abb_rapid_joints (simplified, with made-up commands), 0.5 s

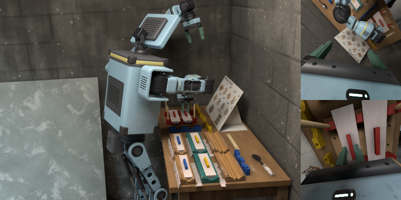R joints 89 3 -96 89 81 -91 23, 374 34 79, -6 -14 -99, -90 43 0, 24. L joints 142 -1 -74 61 118 -103 83, 383 -82 589, 14 -25 -96, -13 96 -26, 110. Torso joints 501. Base. Camera -777 -1731 877, 42 85 -32, 89 -46 -5
T_ROB_R: MoveAbsJ [89.3,3.0,-96.4,89.1,80.9,-91.0,22.7], v10, fine, tool0;
T_ROB_R: g_MoveTo 23.6;
T_ROB_L: MoveAbsJ [141.8,-1.1,-74.1,60.7,117.5,-103.2,83.1], v10, fine, tool0;
T_ROB_L: g_MoveTo 110.0;
Set_torso [501.1];
Set_base [0.0,0.0,0.0];

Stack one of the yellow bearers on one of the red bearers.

T_ROB_R: MoveAbsJ [94.9,10.1,-92.6,86.8,85.4,-94.4,12.4], v200, fine, tool0;
T_ROB_R: g_MoveTo 39.6;
T_ROB_L: MoveAbsJ [141.7,-1.1,-74.2,60.7,117.5,-103.2,83.0], v10, fine, tool0;
Set_base [-0.2,-0.1,0.0];
